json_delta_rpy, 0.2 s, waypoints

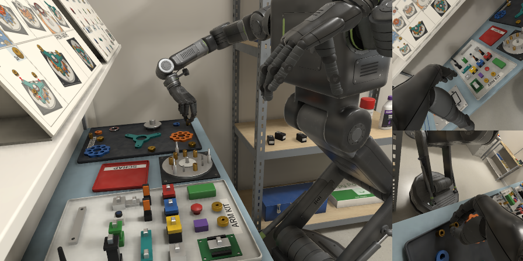R 257 -425 773, 1 0 -100, -42 91 0, 5, tips 15 36 124, 24 56 126, 6 58 125, -9 40 59, -21 40 53. L 301 261 1053, -1 0 -100, -91 41 1, 96, tips 15 12 123, 21 -106 124, 4 -106 125, -13 -107 122, -28 -104 102. Base. Camera 648 648 1185, -34 -86 -38, -92 38 -4

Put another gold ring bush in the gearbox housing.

{"right": {"position": {"x": 12.2, "y": 29.8, "z": 23.5}, "rotation": {"roll": 0.1, "pitch": 0.5, "yaw": -2.6}, "grip": 0.00, "thumb": {"thumb_x": 1.5, "thumb_y": 8.6, "thumb_z": -2.7}, "index": {"index_x": -1.2, "index_y": -4.2, "index_z": -1.7}, "middle": {"middle_x": -1.0, "middle_y": -5.0, "middle_z": -2.0}, "ring": {"ring_x": -0.1, "ring_y": 0.5, "ring_z": -1.1}, "little": {"little_x": 0.1, "little_y": 0.8, "little_z": -1.3}}, "left": {"rotation": {"roll": 0.0, "pitch": 0.1, "yaw": 0.0}}}
